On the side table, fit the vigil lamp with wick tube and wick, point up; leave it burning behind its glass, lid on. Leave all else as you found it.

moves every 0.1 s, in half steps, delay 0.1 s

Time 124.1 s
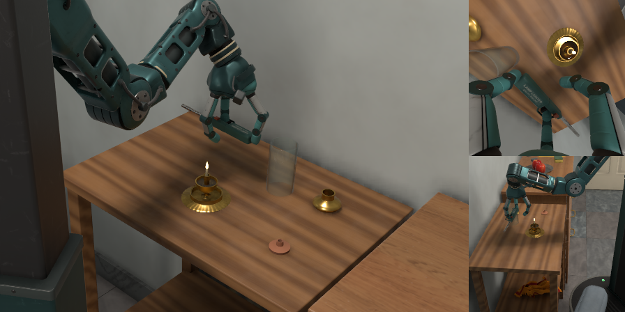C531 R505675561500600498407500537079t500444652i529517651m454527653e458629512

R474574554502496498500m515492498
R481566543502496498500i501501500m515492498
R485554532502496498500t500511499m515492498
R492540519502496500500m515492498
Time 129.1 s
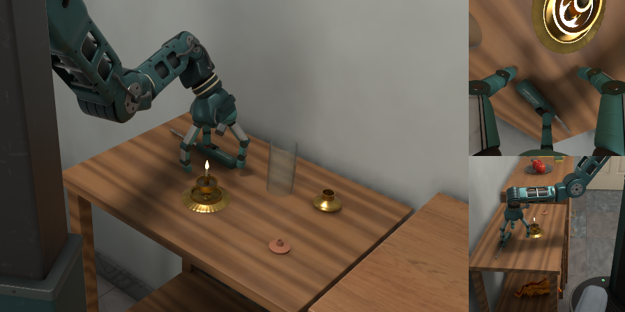C531 R499693569500600503405499532115t500435652i556532652m441534652e455630513

R501484494m505497502
R498476500
R498474500m501500500
R498484500m499501499
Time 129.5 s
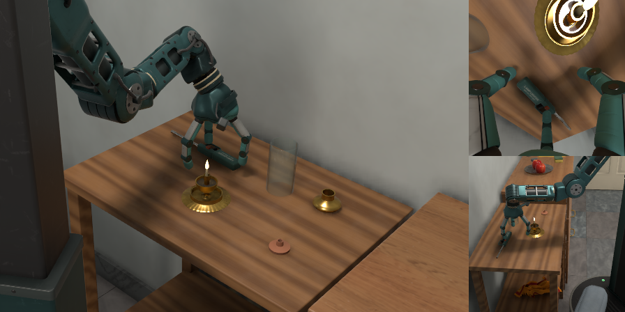C531 R499688568501600501406500533111t500435652i556532652m446531653e455630513

Rm498501499
hold
hold
hold
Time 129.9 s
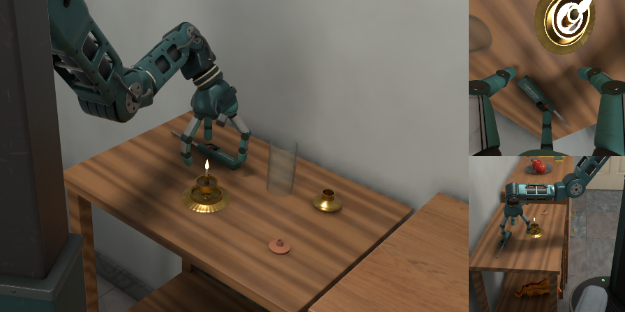C531 R499688568501600501406500533113t500435652i556532652m444532652e455629513

hold
hold
R502478498t500506500i495497500m505497500
R504454499t500512500i490494500m510494500
R511432496t500512500i489494500m511494500
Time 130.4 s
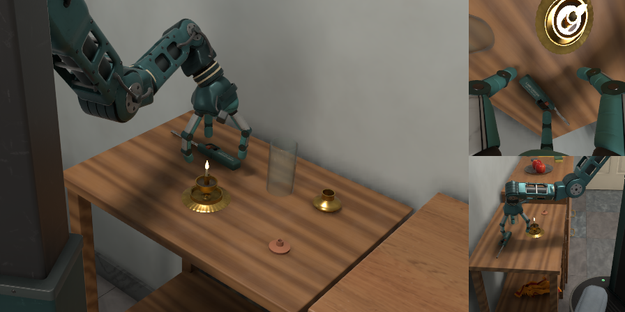C531 R499683568501600501406500533102t500441653i552530652m448530652e456629513

R521418490i489494500m511494500
R536420483498500502500t500504500i495497500m504497500
R552432478t500503500i496498500m504498500
R569450474t500499500i499500500m501500500
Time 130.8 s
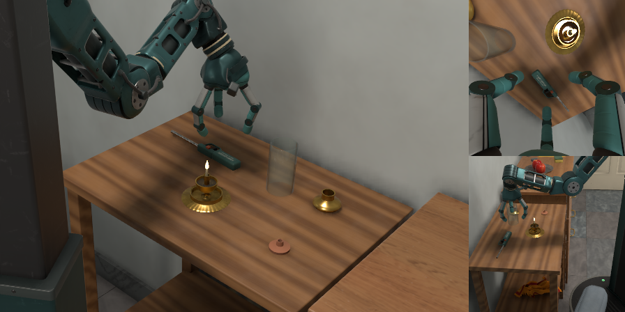C531 R506667565500600500406500533083t500449653i543525652m457525652e460627514

R581470466t500508499i488493498m512493498
R588484462t500502500i499499500m501499500
R588496462t500507499i493496499m507496499
R578508468t500499500i505503501m495503501
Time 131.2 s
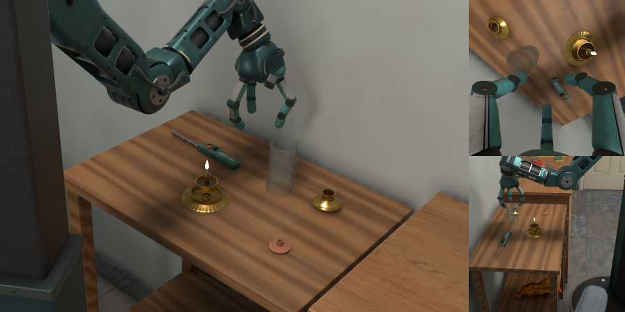C531 R525662557500600500406500533072t500453652i537521652m463522652e470624513

R563518475
R540522484
R521524490m498501500
hold
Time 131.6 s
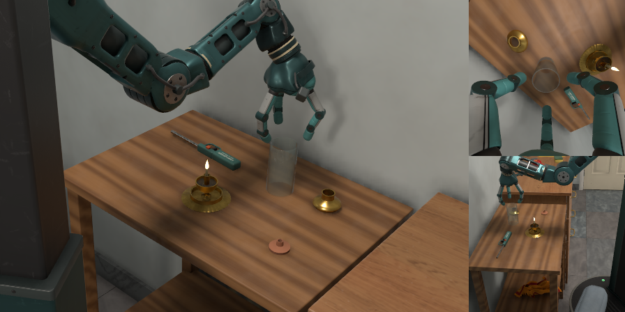C531 R535667553500600500406500533078t500453652i541524652m459524652e475622511

hold
hold
R500502500
R500502500
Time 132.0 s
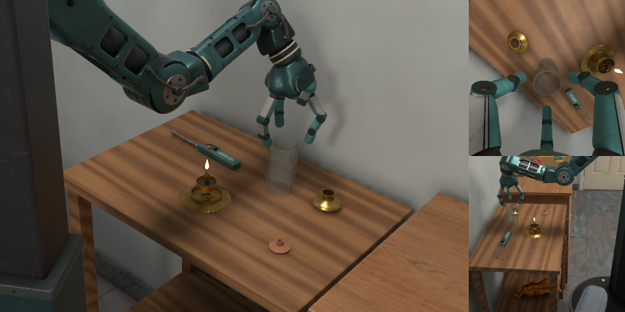C531 R535667553500600500406500533078t500452652i541524652m459524652e475622511

hold
hold
R498512500t500501500i499499500m501499500
R498526500t500508499i490494498m510494498
R500536500t500502500i498499500m502499500
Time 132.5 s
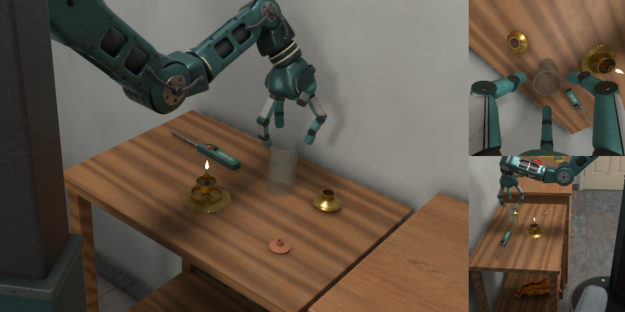C531 R534670553500600500406500533073t500455652i539522652m461522652e474623510

R500538500t500507500i492495499m508495499
R500530500t500498501i503502501m497502501
R500522500
hold
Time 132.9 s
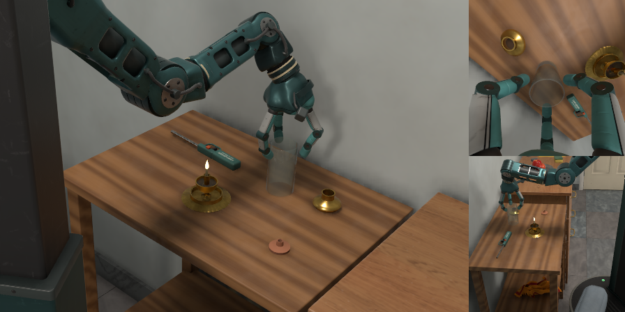C531 R534676553500600500406500533066t500458652i535520652m464521652e474623510

hold
R500500500
hold
Rt500503500i498499500m502499500
Rt500505500i496497500m504497500
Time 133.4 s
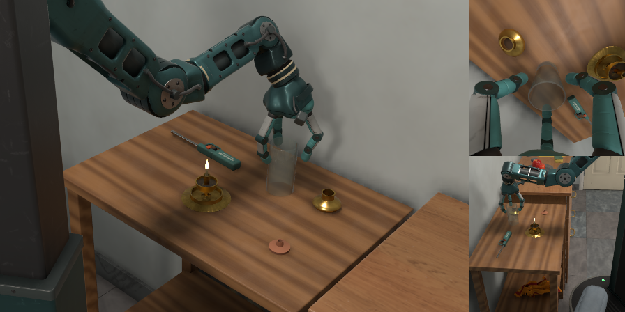C531 R534677553500600500406500533071t500456653i538522653m462522652e474624510

Rt500505500
Rt500505500i496497500m504497500
Rt500505500i496497500m504497500
Rt500505500i495497500m504497500
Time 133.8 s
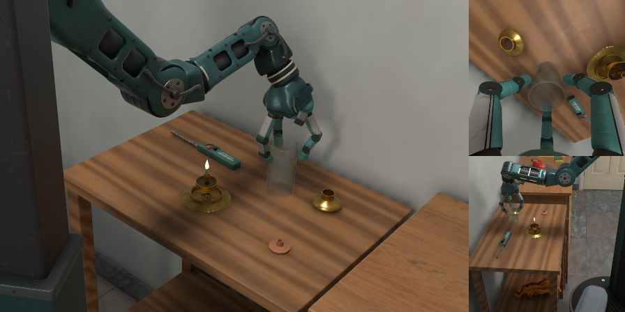C531 R534677553500600500406500533059t500463653i533519653m467519653e474624510

Rt500505500i495497500m504497500
Rt500501500i499500500m504497500
Rt500503499i496498499m504498499
Rt500508498i490494497m509495497
Rt500512496i485491495m514492495
Rt500512496m514492495
R500496500i486492495
R500482500500498500500
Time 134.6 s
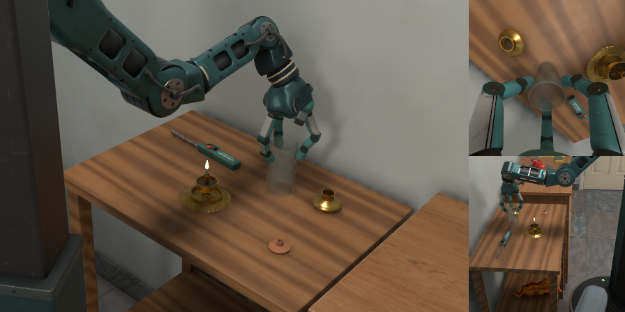C531 R534677553500600500406500533053t500466652i530517653m470518652e474624510

R496462499500494500500
R482442496500486500500
R465430491500476500500
R446432484500466502500
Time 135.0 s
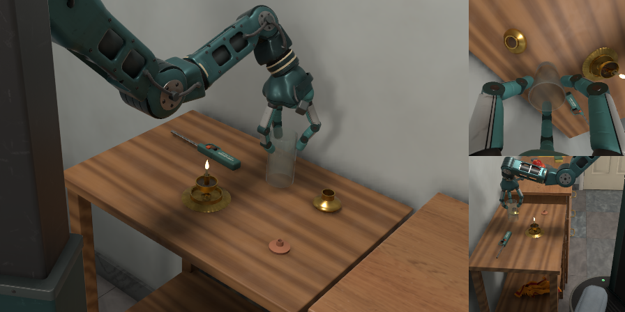C531 R532668552500600500403500526053t500466652i530517652m470518652e471626508

R433440480500460502500
R425450478500458500500
R421456477500456500500
R417462476500456502500
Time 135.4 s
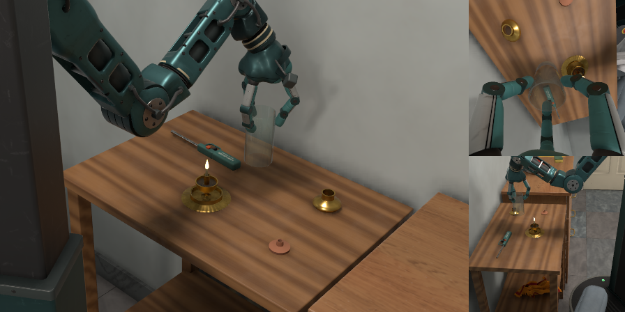C531 R515655547501600500400501492053t500466652i530517652m470518652e463633502

R417468476500460502500
R427478478500468502500
R439490481500476502500
R457506489500484502500
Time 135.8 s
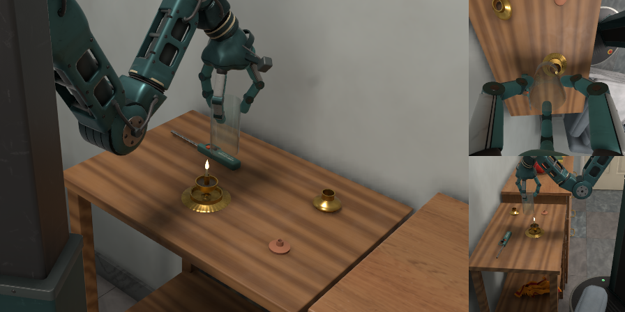C531 R501650543500600500405501469053t500466652i530517652m470518652e456638497

R477516493500492502500
R490512498
hold
hold
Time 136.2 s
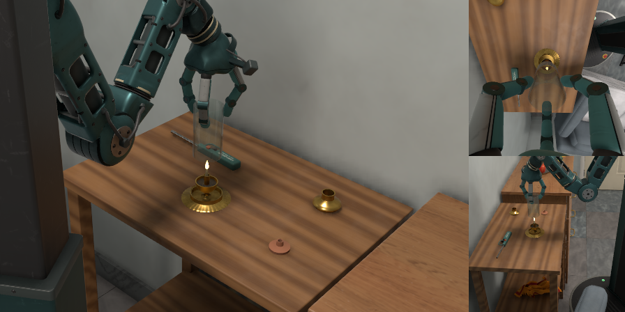C531 R496652542500600500407500464053t500466652i530517652m470518652e454639495

hold
hold
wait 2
R502516500
R502534500498500500500
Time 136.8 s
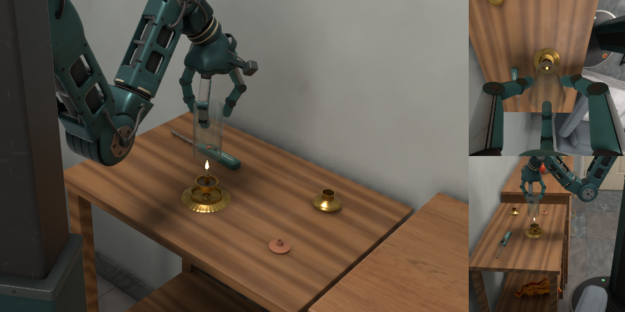C531 R496653542499600500407500464053t500466652i530517652m470518652e453639494

R500546498
R500550498
R500550500
R500550500
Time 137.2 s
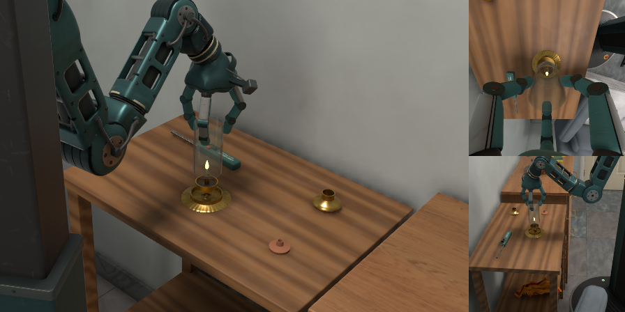C531 R497664542500600499407499464053t500466652i530517652m470518652e450642489

R500552500
R500548500
R498540500
R500528500
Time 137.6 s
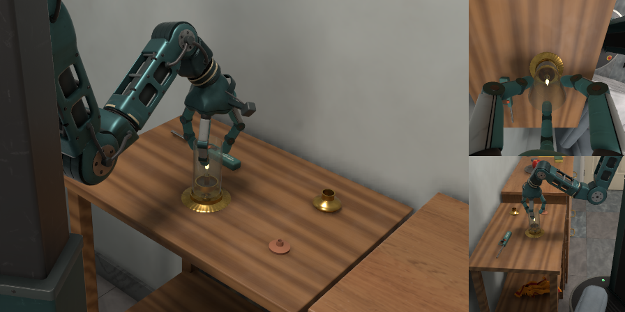C531 R496674542499600499407499464052t500466652i530517652m470518652e447643485

R500514500
hold
R500500500
hold
Rt500508498i489494496m511494496
Rt500503499i496498499m504498499
Rt500499500i501500500m499500500
Rt500499500i501501500m499501500
Rt500498500i501501500m499501500
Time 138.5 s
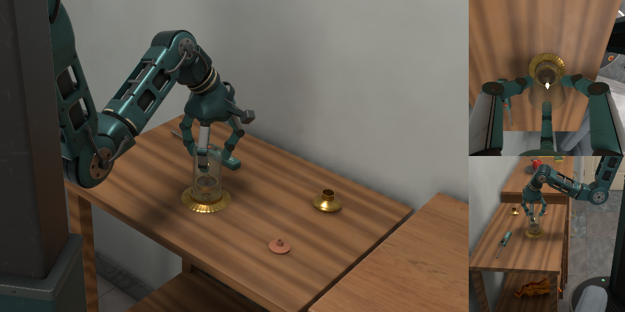C531 R496676542500600499407499464057t500463652i532519653m468519653e447643484

Rt500498500i502501500m498501500
Rt500494500i505503500m495503500
Rt500491500i508505500m492504500
hold
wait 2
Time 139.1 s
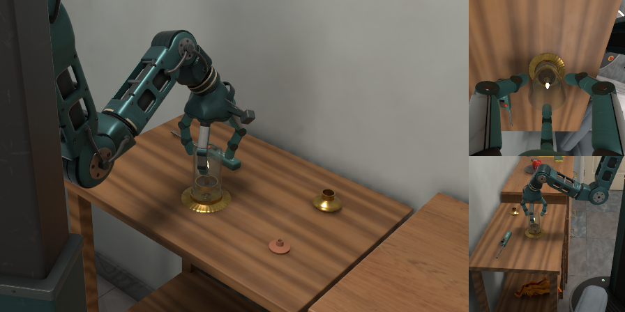C531 R496676542500600499407499464074t500455652i539523653m461523653e447643484

hold
R500498500
R500484500
R500468500
R500458500
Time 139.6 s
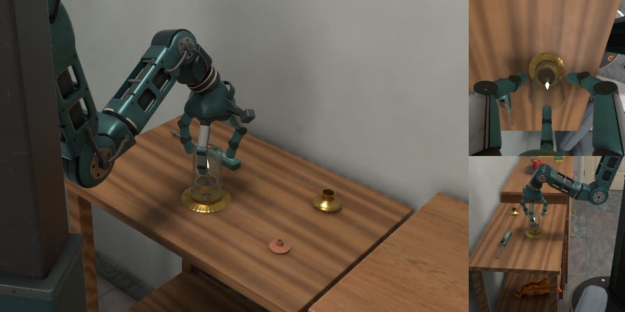C531 R497674542500600499407500464075t500454652i540523653m460523652e448643486

R502458500
R510458500
R521464498
R541476499500502500500
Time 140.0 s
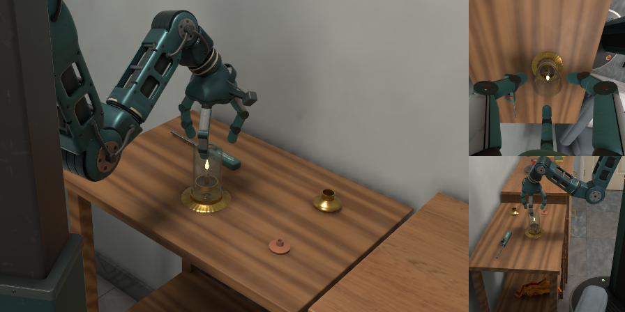C531 R498665542500600500407500464075t500454652i540523653m460523652e451641489

R564492497500504500500
R582512497500504500500
R593526497500506498500
R597534496500508498500
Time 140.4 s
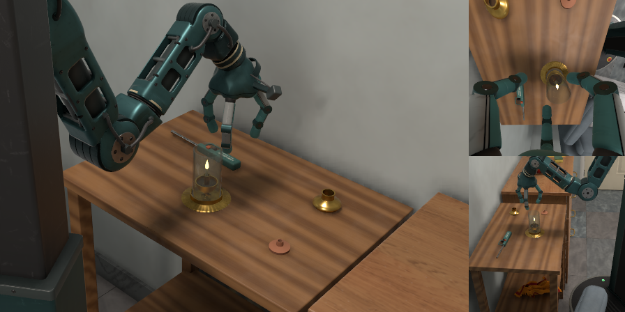C531 R513665541499600499406499467075t500454652i540523653m460523652e459638493

R595540496502508498500
R593542495502508498500
R593544495500508498500
R593546497500506498500
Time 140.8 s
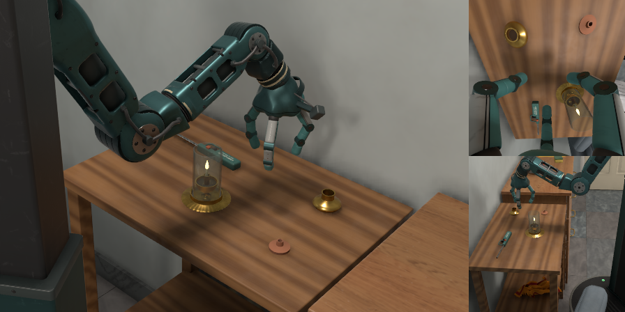C531 R533673540499600500404499473075t500454652i540523653m460523652e470633495

R591546497500506498500
R582542497
R570538499503504497500
R547532500
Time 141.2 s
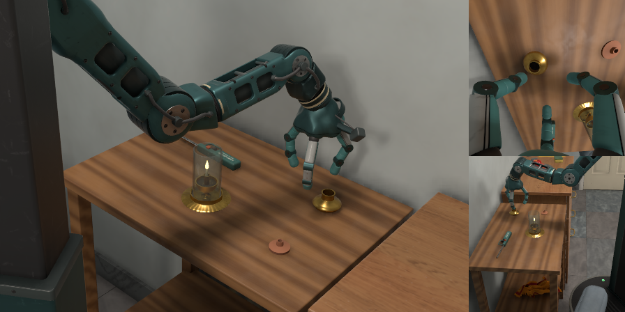C531 R552683539499600500403499476075t500454652i540523653m460523652e482625498

R527524500500502498500
R512514501
hold
hold
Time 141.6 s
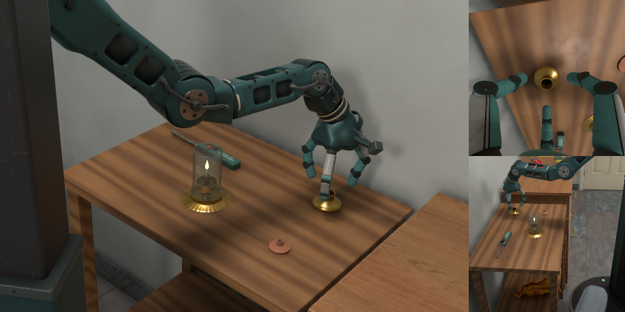C531 R558687539500600500403500478075t500454652i540523653m460523652e485622499

hold
hold
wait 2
R500512500t500505500i495497500m505497500
R500526502t500511500i490494500m510494500
